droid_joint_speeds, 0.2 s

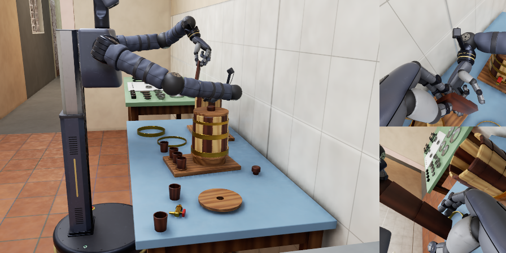R joints 64 32 -70 53 147 -99 3, 495 -123 277, -91 42 0, 40 87 -29, 54, tips 15 12 124, 24 81 126, 7 81 125, -10 41 61, -22 40 55. L joints 94 16 -74 92 81 -76 58, 517 -87 404, -24 -23 -94, -89 44 12, 5, tips 14 -35 125, 25 -54 126, 6 -54 125, -10 -42 56, -22 -41 51. Torso joints 732. Base. Camera 117 -1744 559, 20 94 -27, 98 -20 2

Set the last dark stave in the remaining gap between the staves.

[0.00, 0.00, 0.00, -0.01, 0.00, -0.01, 0.00, 0.43, 0.000, 0.000, 0.000, 0.000, 0.000, 0.000, 0.000, 0.000, 0.000, 0.000, 0.001, 0.006, -0.002, 0.005, 0.002, 0.00, 0.00, 0.00, 0.00, 0.00, 0.00, 0.00, 1.00, 0.000, 0.000, 0.000, 0.000, 0.000, 0.000, 0.000, 0.000, 0.000, 0.000, 0.000, 0.000, -0.003, -0.007, -0.006, 0.000, 0.000, 0.000, 0.00]
